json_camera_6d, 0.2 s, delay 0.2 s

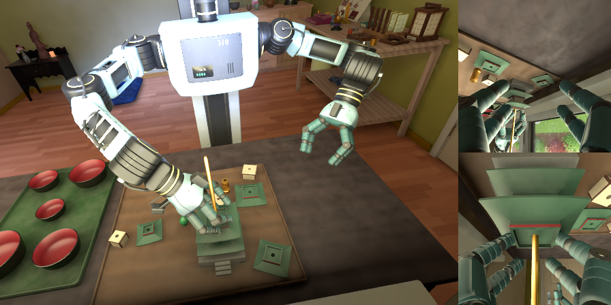R -18 136 538, 67 55 50, -10 -60 79, 47, tips 18 -31 131, 19 32 131, -19 22 130, -19 -22 130. L 231 3 610, -38 91 18, 68 40 -61, 62, tips 18 39 131, 19 -40 131, -19 -39 131, -19 38 131. Base. Camera 567, -8 -78 -62
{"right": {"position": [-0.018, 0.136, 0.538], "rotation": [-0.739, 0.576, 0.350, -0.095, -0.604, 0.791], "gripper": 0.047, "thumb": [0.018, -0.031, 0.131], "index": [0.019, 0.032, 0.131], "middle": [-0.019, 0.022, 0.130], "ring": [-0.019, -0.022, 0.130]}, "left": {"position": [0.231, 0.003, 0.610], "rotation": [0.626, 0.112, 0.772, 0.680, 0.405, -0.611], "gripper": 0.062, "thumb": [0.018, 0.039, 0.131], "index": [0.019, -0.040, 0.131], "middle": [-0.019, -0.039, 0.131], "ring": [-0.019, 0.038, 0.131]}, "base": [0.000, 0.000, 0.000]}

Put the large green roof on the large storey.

{"right": {"position": [-0.018, 0.139, 0.541], "rotation": [-0.740, 0.575, 0.349, -0.095, -0.603, 0.792], "gripper": 0.032, "thumb": [0.018, -0.024, 0.130], "index": [0.019, 0.020, 0.129], "middle": [-0.019, 0.020, 0.130], "ring": [-0.019, -0.021, 0.129]}, "left": {"position": [0.232, 0.003, 0.610], "rotation": [0.627, 0.111, 0.771, 0.680, 0.405, -0.611], "gripper": 0.062, "thumb": [0.018, 0.039, 0.131], "index": [0.019, -0.039, 0.131], "middle": [-0.019, -0.039, 0.131], "ring": [-0.019, 0.039, 0.131]}, "base": [0.000, 0.000, 0.000]}
